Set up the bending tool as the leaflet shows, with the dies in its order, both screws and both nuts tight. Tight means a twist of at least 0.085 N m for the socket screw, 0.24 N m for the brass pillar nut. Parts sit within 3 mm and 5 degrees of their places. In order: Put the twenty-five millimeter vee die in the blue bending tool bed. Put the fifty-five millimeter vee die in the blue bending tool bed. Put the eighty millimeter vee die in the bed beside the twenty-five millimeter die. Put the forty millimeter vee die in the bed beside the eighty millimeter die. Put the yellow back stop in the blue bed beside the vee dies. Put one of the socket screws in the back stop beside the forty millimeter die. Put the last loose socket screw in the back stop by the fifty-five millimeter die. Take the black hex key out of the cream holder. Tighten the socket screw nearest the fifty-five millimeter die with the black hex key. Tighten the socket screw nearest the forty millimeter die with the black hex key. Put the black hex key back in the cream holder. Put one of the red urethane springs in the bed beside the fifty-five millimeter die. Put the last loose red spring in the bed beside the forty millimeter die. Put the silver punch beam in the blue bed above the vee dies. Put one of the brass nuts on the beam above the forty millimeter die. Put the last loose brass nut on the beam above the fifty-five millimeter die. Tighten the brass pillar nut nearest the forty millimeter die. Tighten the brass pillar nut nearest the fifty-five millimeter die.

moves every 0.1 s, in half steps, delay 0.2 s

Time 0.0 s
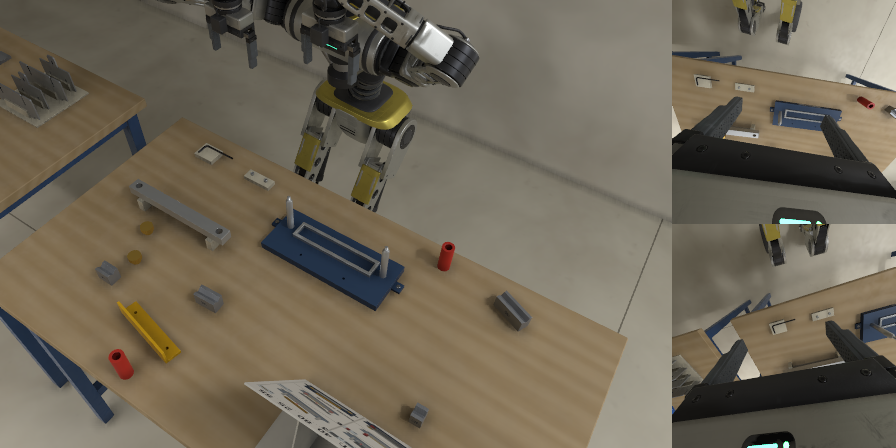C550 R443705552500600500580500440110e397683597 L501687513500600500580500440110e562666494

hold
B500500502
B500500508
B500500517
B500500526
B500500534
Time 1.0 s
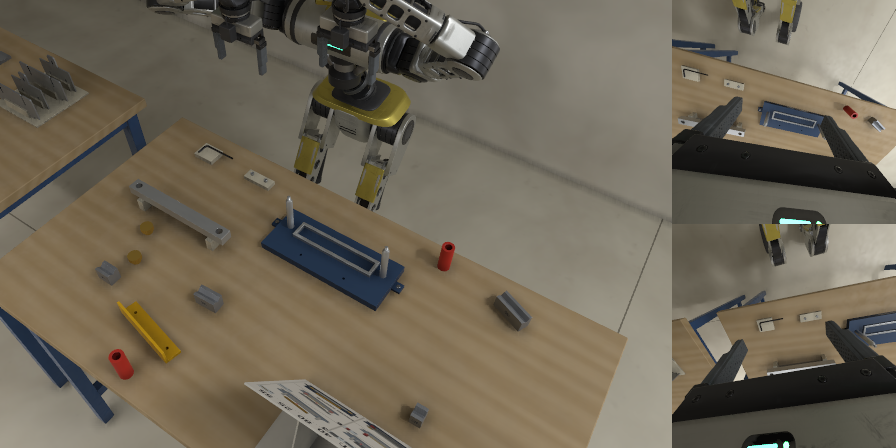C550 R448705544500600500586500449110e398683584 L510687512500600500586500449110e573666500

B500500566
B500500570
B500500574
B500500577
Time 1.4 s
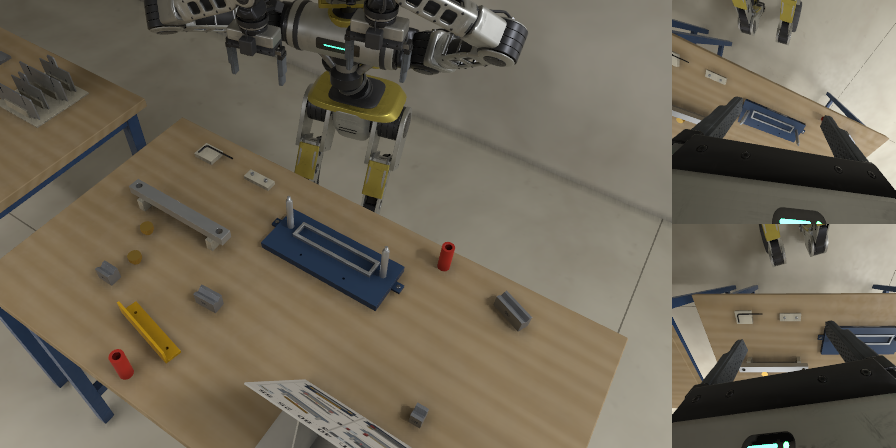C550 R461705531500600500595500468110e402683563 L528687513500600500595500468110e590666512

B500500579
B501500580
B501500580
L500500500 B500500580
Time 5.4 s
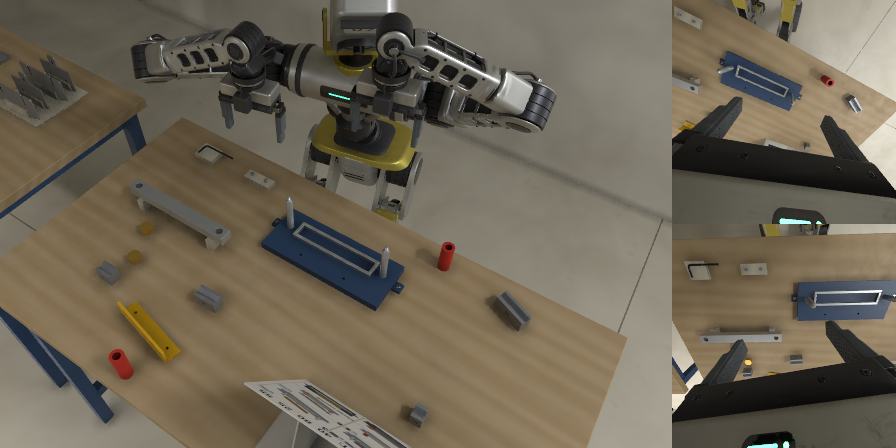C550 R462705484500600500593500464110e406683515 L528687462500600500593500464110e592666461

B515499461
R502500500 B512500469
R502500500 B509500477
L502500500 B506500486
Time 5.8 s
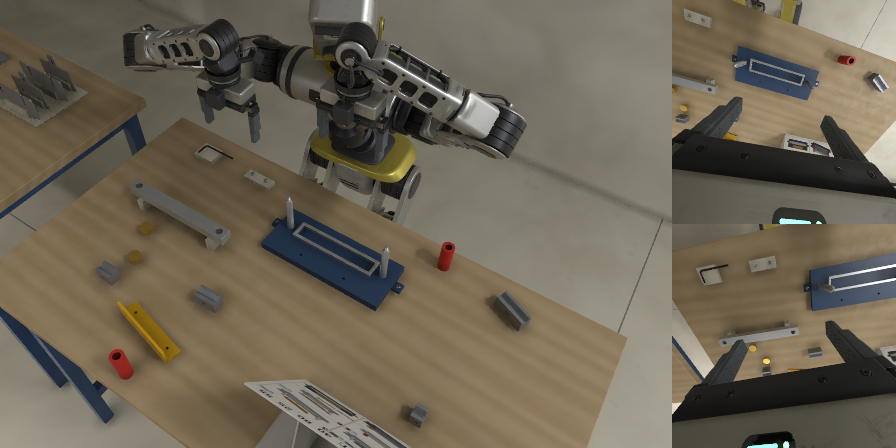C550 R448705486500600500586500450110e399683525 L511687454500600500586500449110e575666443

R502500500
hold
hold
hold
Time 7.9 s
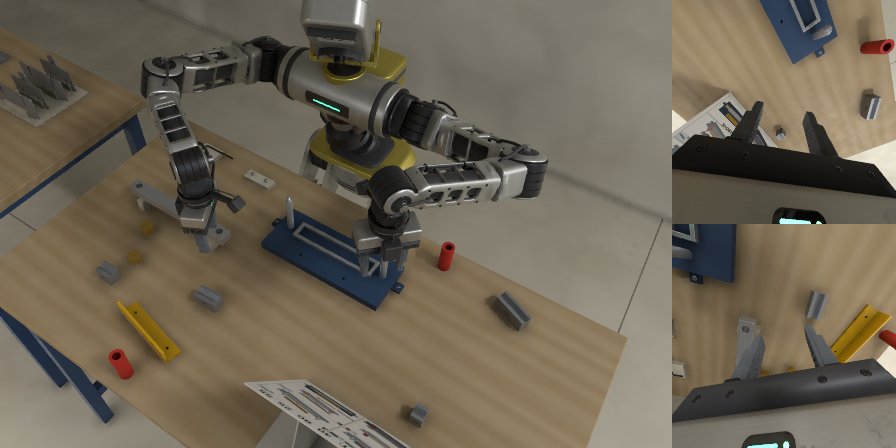C550 R438742436500600501485501401056e411688504 L528720402500600501597500526056e588684436

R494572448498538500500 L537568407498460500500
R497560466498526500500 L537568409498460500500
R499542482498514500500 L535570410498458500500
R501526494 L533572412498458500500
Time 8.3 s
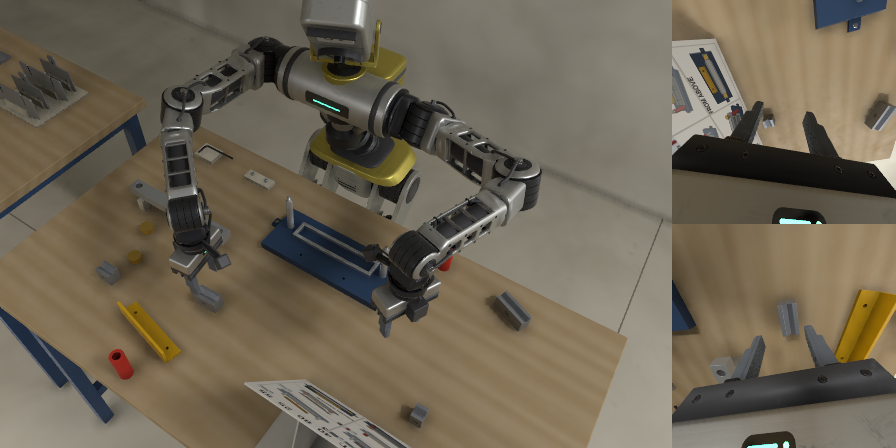C550 R436758422500600501453501411056e422698494 L537735382500600501584500554056e587689433

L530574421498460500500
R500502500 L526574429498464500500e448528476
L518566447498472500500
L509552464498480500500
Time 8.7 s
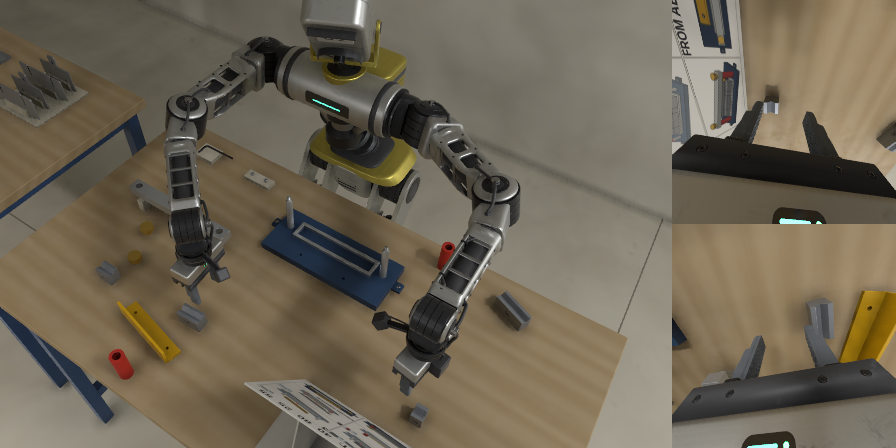C550 R436763421500600500450500413056e424702492 L544752364500600501563499578056e579695428

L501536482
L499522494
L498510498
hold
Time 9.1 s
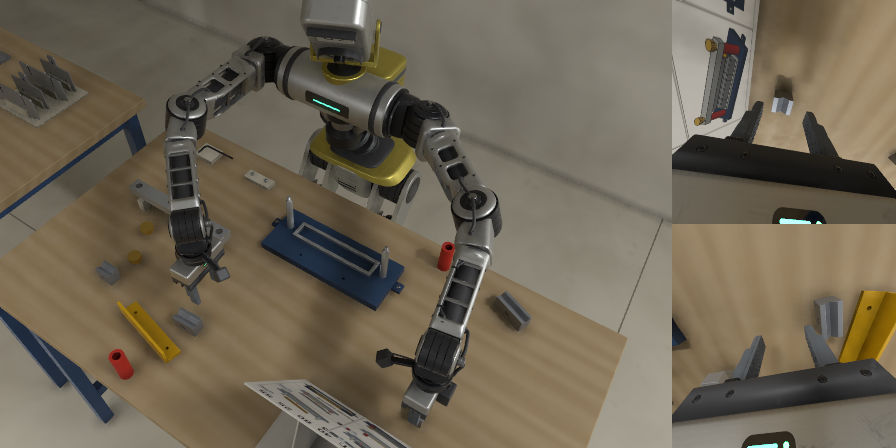C550 R436763421500600500450500413056e424702492 L547762357500600500553499585056e571701425

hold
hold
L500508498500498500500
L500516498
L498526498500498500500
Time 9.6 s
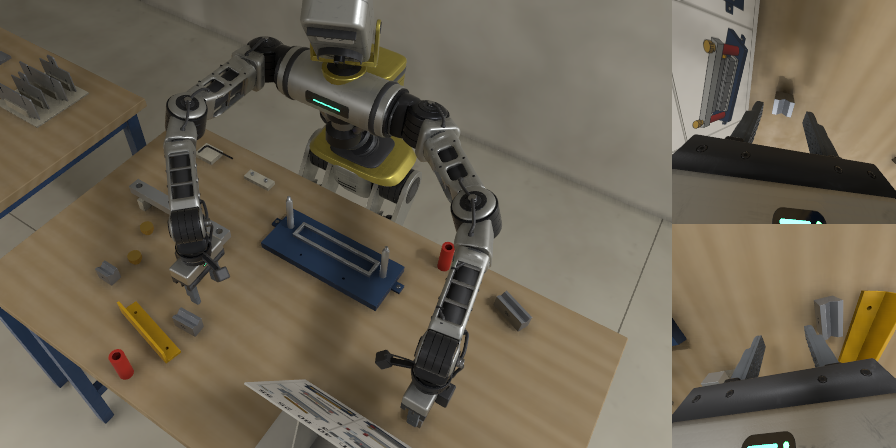C550 R436763421500600500450500413056e424702492 L547763357500600500553500585056e571702425

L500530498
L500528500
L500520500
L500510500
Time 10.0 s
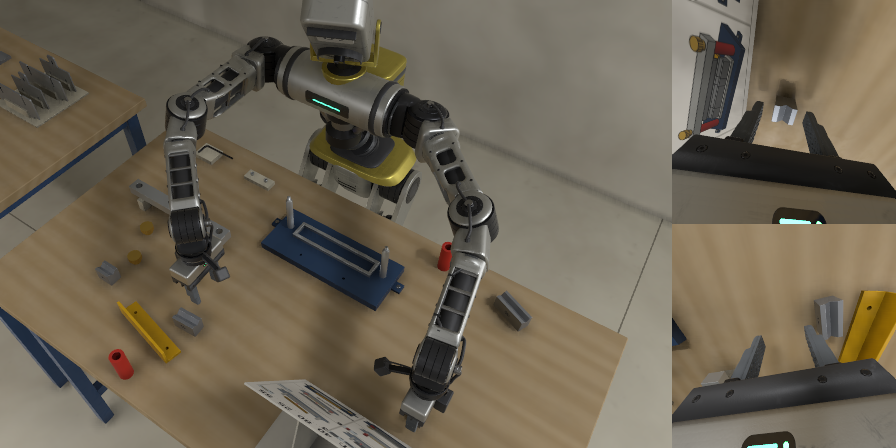C550 R436763421500600500450500413056e424702492 L546769356500600500552500585056e570704424

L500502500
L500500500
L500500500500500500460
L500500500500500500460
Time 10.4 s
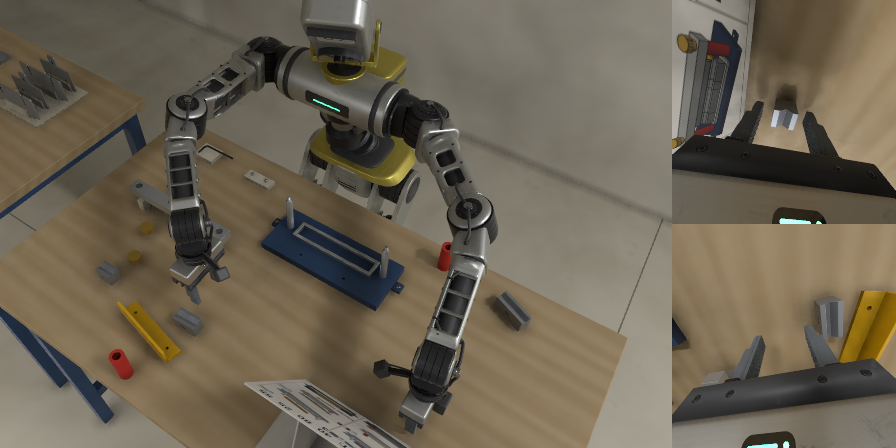C550 R436763421500600500450500413056e424702492 L546771357500600500552500585056e570705424

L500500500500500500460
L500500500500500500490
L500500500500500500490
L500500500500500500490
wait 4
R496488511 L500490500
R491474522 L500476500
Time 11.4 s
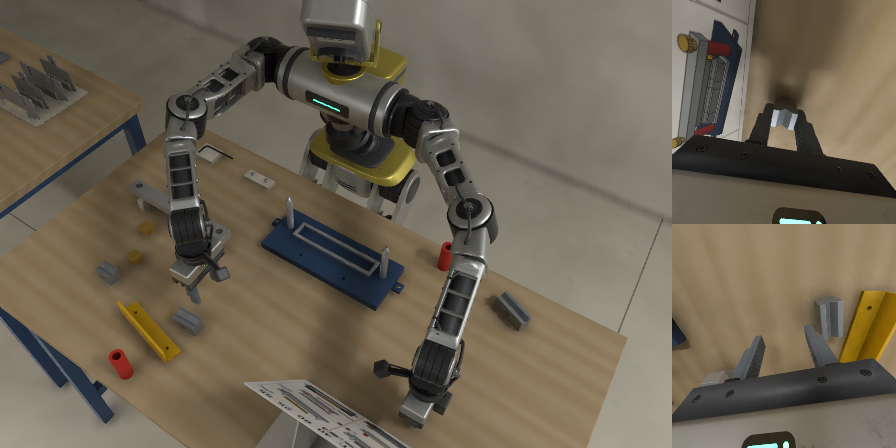C550 R436763421500600500450500413056e424702492 L546771356500600500552500585030e570705424

R489458532 L500454502
R486452541 L501438506
R487456536 L500432516e522458511
R490468526 L500434526e533460515
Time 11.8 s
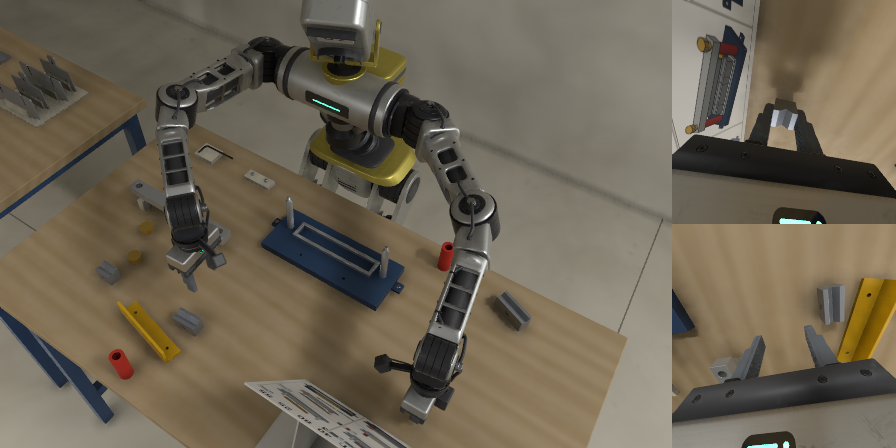C550 R434756426500600500450500413056e419698496 L547764357500600500552500585030e570703424

R496484513 L503450530e537474515
R501496504 L502468526e530484514
L500484514
R498500500 L501494504
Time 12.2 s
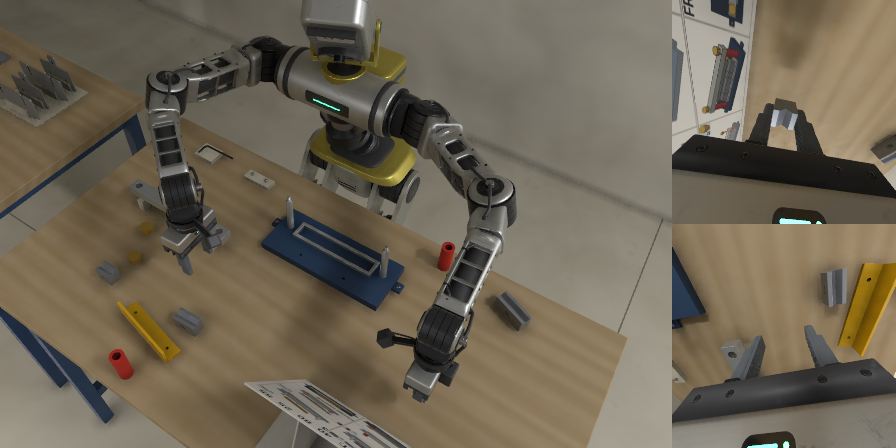C550 R432750431500600500450500413056e413694501 L547752362500600500552500585030e577696427

hold
hold
B500500501
B498500507
B496500518
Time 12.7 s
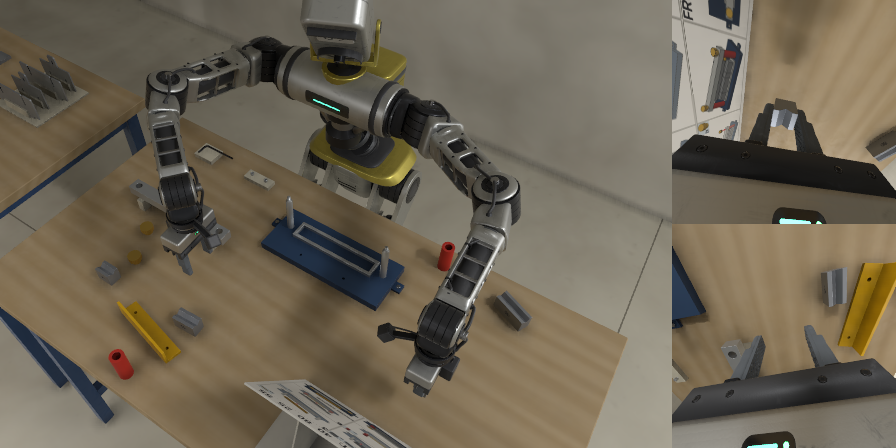C550 R432750431500600500450500413056e413694501 L547751363500600500552500585030e579695428

L502498502 B493500531
R504500500 L504498501 B490500543
B487499553
L502498502 B486499561
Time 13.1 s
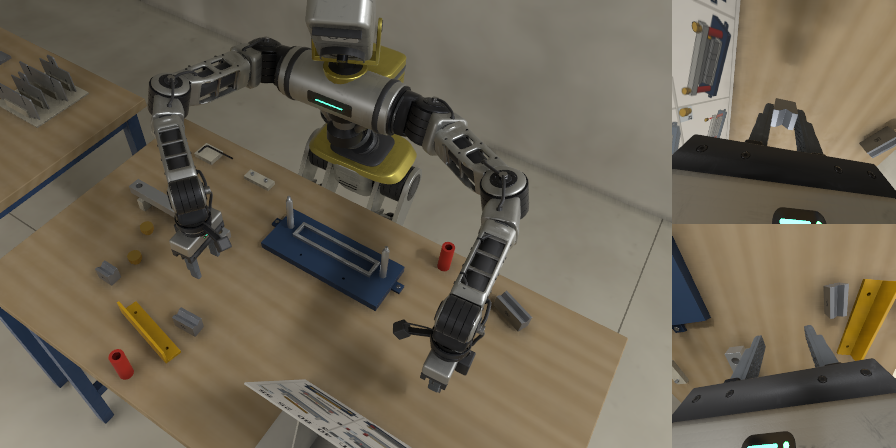C550 R438750428500600500455500411056e416694497 L557751367500600500547500588030e585695433

L502498502 B485499568
B484499572
R502500500 B483499574
B483499574
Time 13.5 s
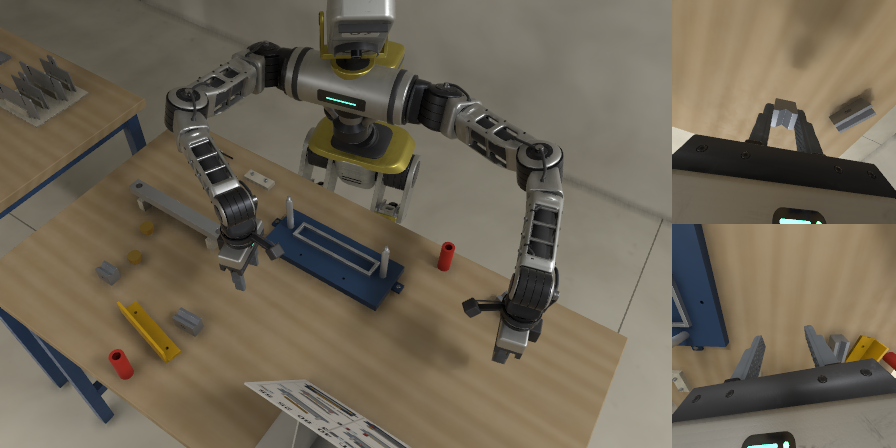C550 R459750422500600500469500405056e428694485 L586750380500600500533500594030e607695454

B484499571
B485499565
B487499558
L498498499 B489499550
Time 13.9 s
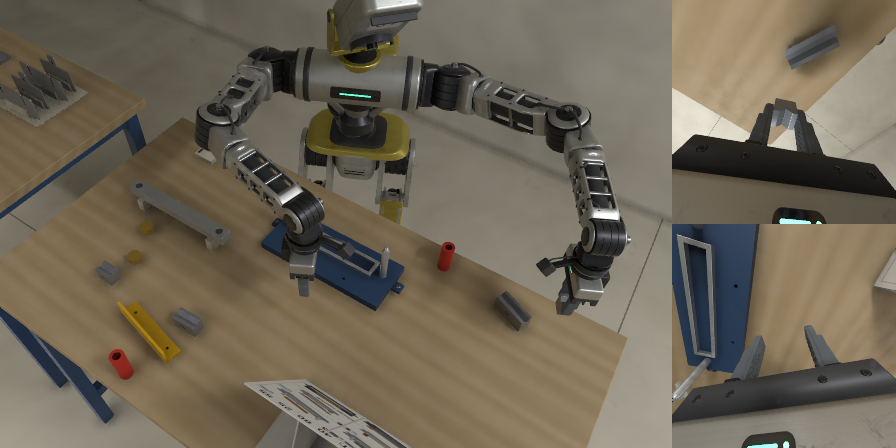C550 R494751420500600500495500400056e446694473 L627751411500600500508500600030e627695484

R498500499 B491500539
B494500527
R496500498 L496498498 B497500514
R496500500 L496498495
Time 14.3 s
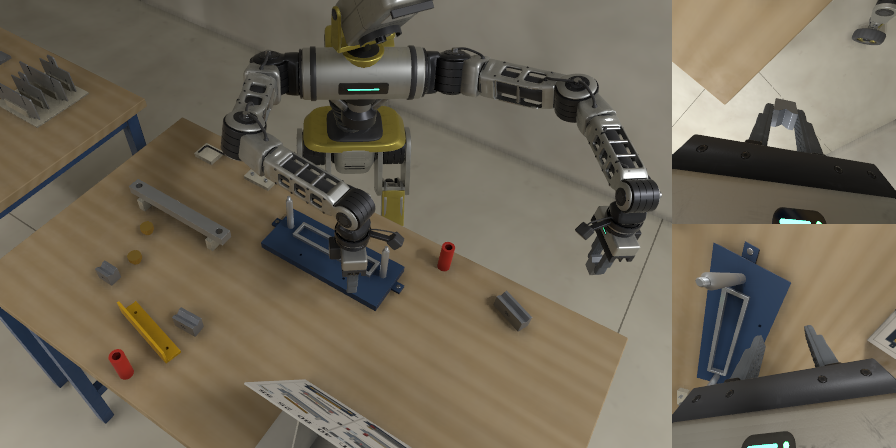C550 R515751423500600500510500401056e459694468 L648751435500600500492500600030e636695506

hold
hold
hold
E498500
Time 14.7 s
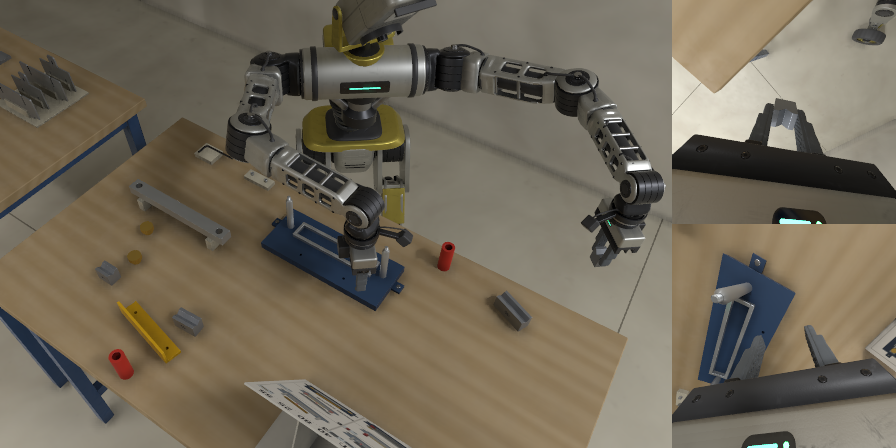C550 R518751423500600500513500401056e461694467 L650750438500600500490500599030e637695509

E481504
E452509
E421515
E401519
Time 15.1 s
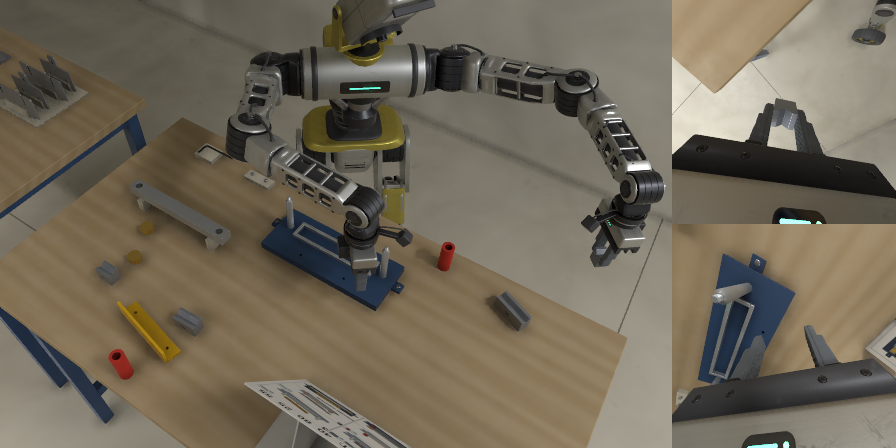C550 R518750423500600500513500401056e461694467 L650750438500600500490500599030e637695509

E400520
E420516
E452509
hold
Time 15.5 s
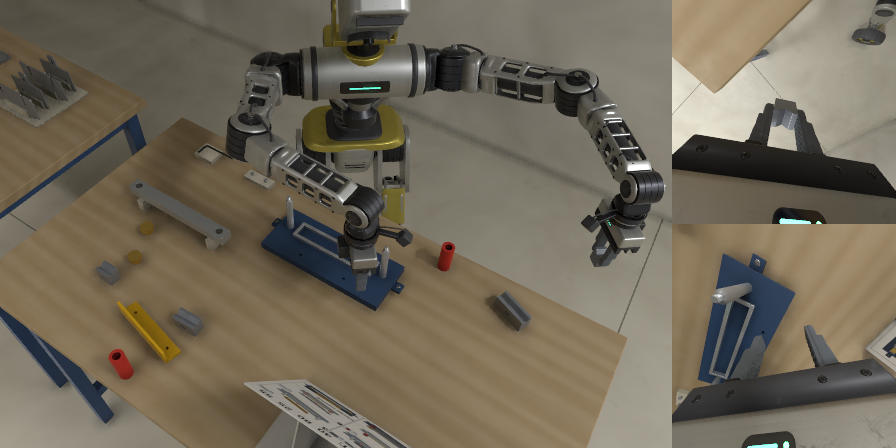C550 R518750423500600500513500401056e461694467 L650750439500600500490500599030e637695509

hold
hold
hold
hold
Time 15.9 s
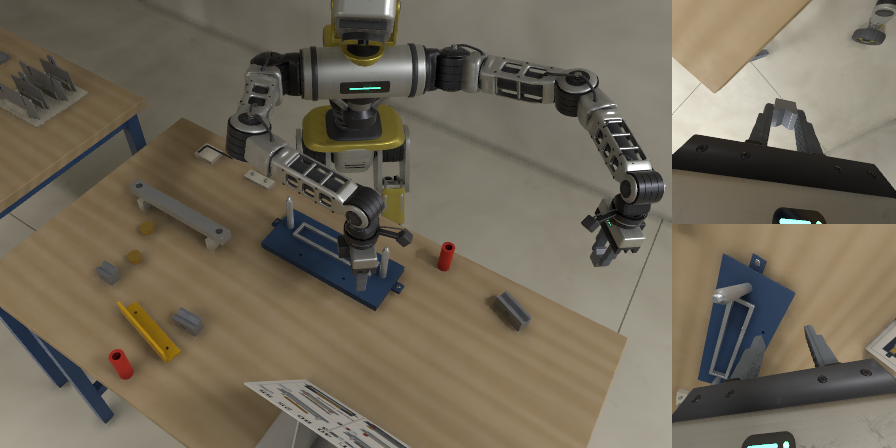C550 R518750423500600500513500401056e461694467 L650750439500600500490500599030e637695509

hold
R484500497500504500500
R466500494500508500500
R441500488500512500500
R419500483500518500500
R400500481500522500500
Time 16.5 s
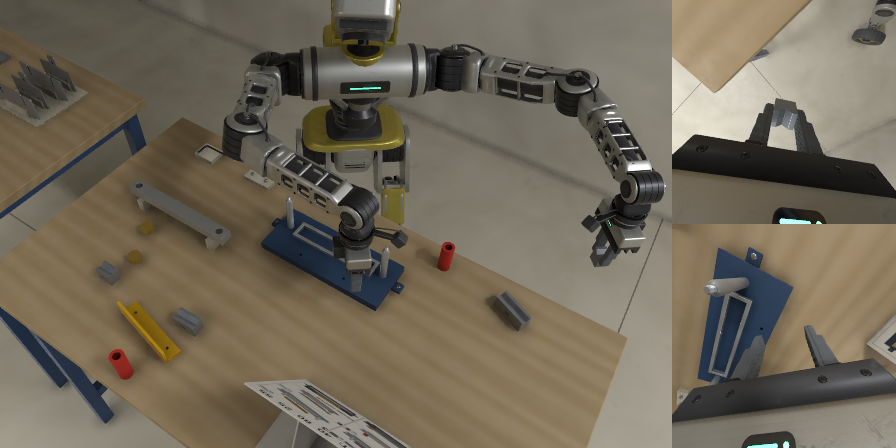C550 R515750423500600500511500401056e458694468 L650751439500600500490500599030e637695509

R390500479500522500500
R386498480500522500500
R386498478500520500500
R386500478500520502500
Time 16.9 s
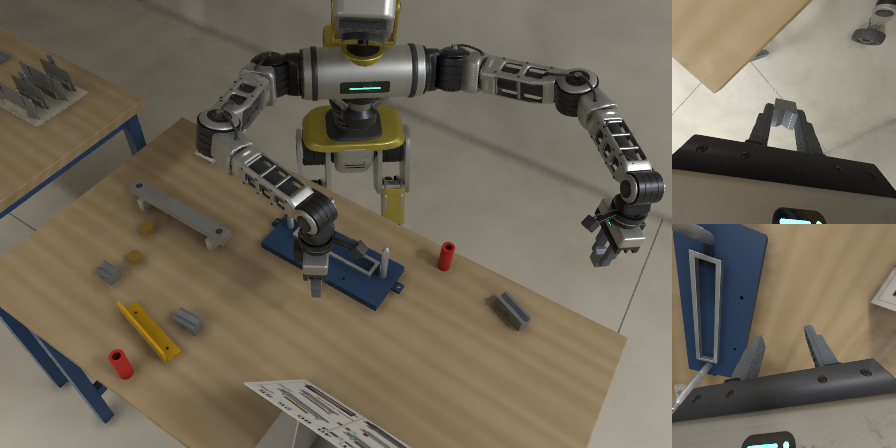C550 R496751419500600500496500400056e443694471 L650750439500600500490500599030e637695509

R386502478500522502500
R386504478500520500500
R386506478500520500500e467504518
R386512480500522500500e473504516
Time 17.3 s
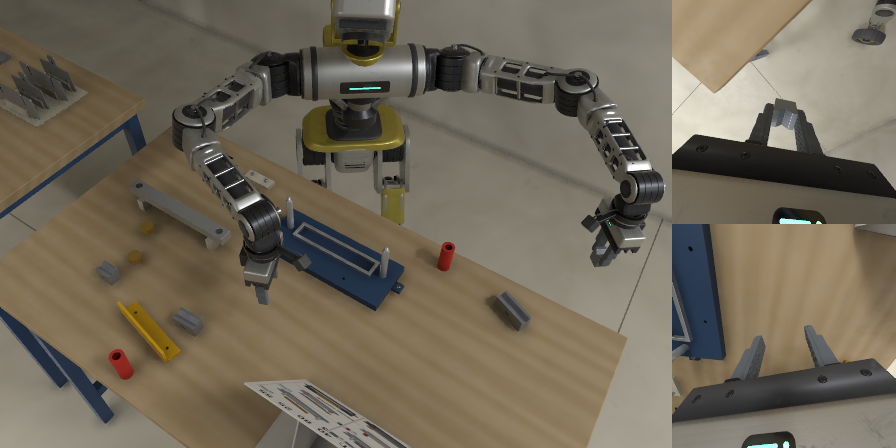C550 R468750414500600500478500402056e431695476 L650750439500600500490500599030e637695509

R390516479500522500500
R400526481500520502500
R413532482500518502500
R435534486500514500500
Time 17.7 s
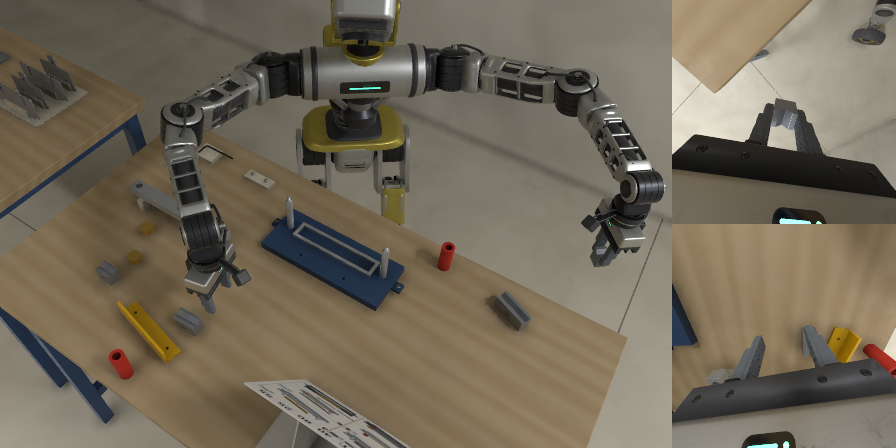C550 R446752409501600500465500407056e424697479 L650750439500600500490500599030e637695509

R459534493500510500500
R482528497
R496518498498502502500
R500510498
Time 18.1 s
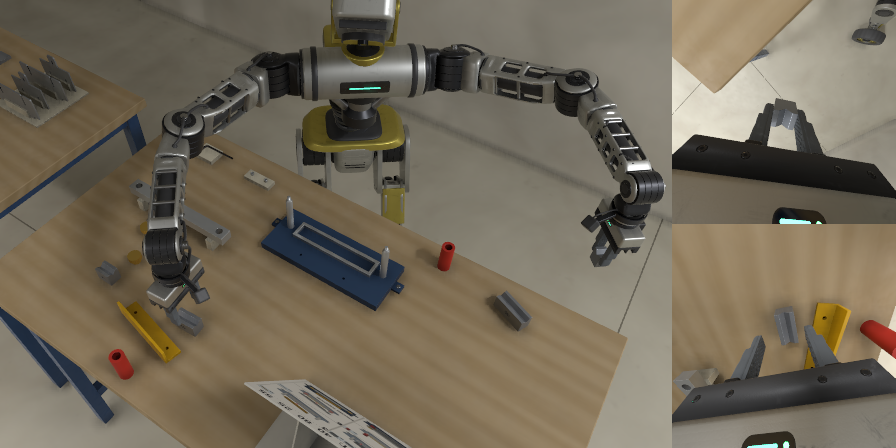C550 R428760406501600501452501412056e425702478 L650750439500600500490500599030e637695509

R500504500
hold
R500498500
hold
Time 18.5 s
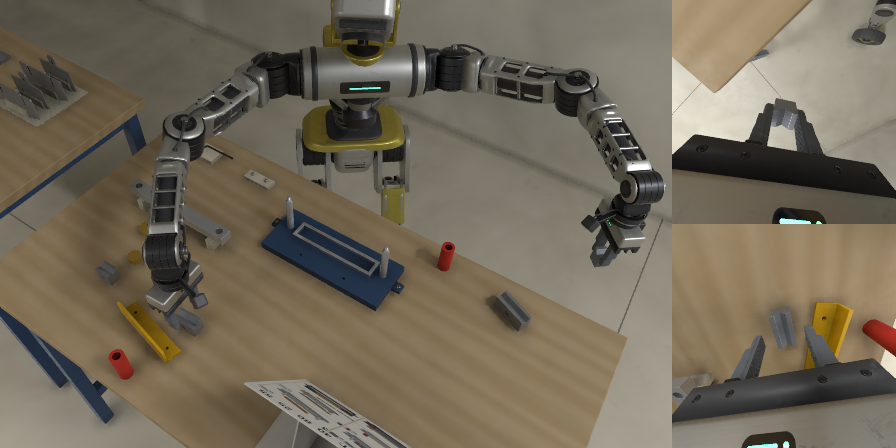C550 R427763406500600500452500413056e425703478 L650750439500600500490500599030e637695509

hold
hold
R500508500
R500518500
R498526500
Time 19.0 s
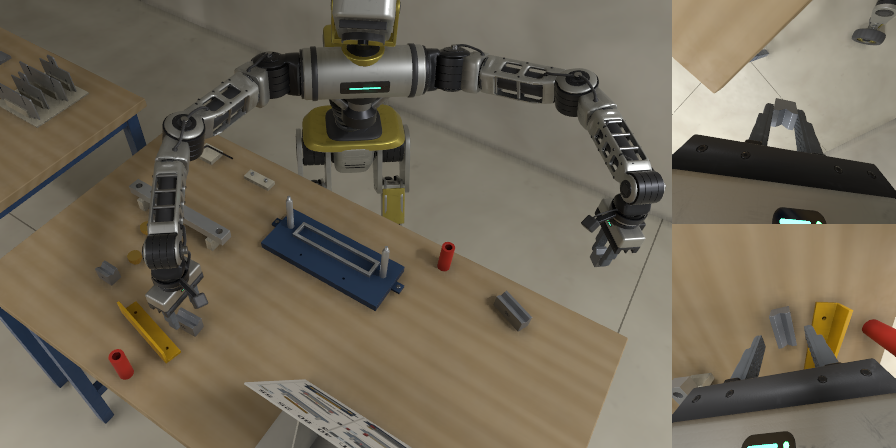C550 R427763406500600500452500412056e424703478 L650750439500600500490500599030e637695509

R498530500
R500528502
R500520500
R500510500
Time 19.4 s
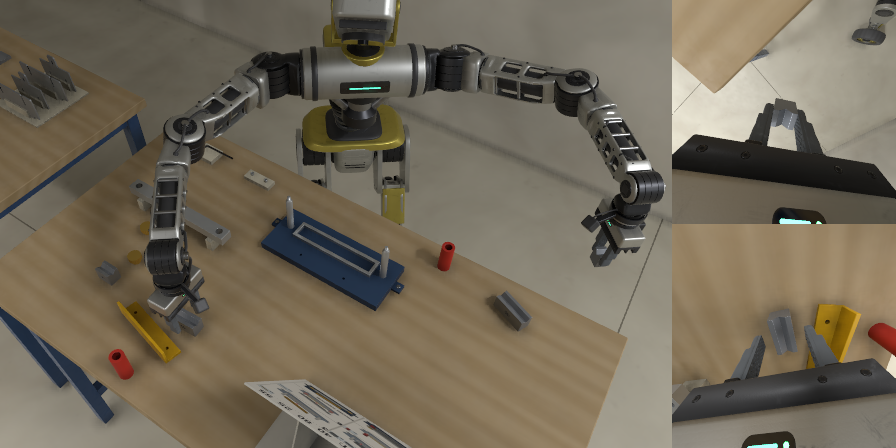C550 R427767406500600500452500412056e425706478 L650750439500600500490500599030e637695509

hold
hold
R498500502500500500460
R498500500500500500460
